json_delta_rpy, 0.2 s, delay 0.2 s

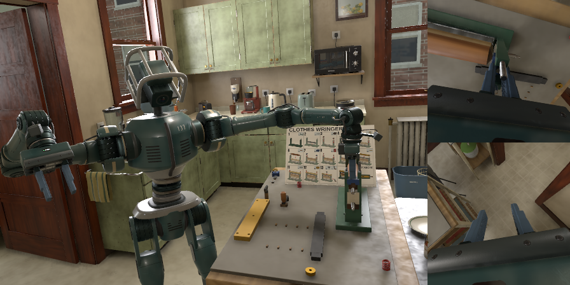R 531 -386 388, 62 17 -76, 26 -97 0, 45. L 518 549 215, 1 1 -100, 71 -71 0, 12. Base. Camera 1396 -335 655, -90 37 -23, 40 91 -10

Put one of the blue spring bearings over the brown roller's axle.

{"left": {"position": {"x": 0.9, "y": -0.1, "z": -3.9}, "grip": 0.09}}
